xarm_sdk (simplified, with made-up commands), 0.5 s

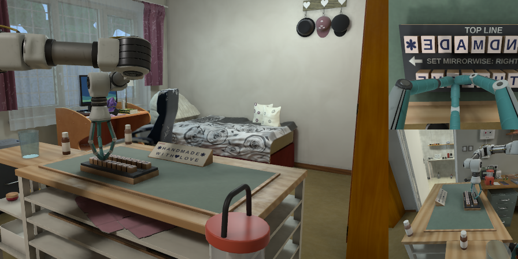R 313 -448 74, 0 0 -100, -96 -29 0, 1, tips 0 -5 199, 7 5 199, -4 6 199. Base. Camera -964 -632 398, 98 -14 -17, -14 -99 0
arm.set_servo_cartesian([313.3, -447.8, 74.1, -179.8, -0.2, -73.2])
arm.set_gripper_position(6)
arm.move_thumb(0.0, -5.4, 198.6)
arm.move_index(6.9, 4.8, 199.1)
arm.move_middle(-3.7, 6.4, 199.0)
base.move(0.0, 0.0, 0.0)

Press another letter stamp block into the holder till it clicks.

arm.set_servo_cartesian([311.8, -446.8, 64.8, -179.8, -0.1, -73.3])
arm.set_gripper_position(13)
arm.move_thumb(0.0, -9.6, 201.4)
arm.move_index(5.7, 3.8, 199.5)
arm.move_middle(-3.4, 5.8, 199.7)
base.move(0.2, 0.0, 0.0)
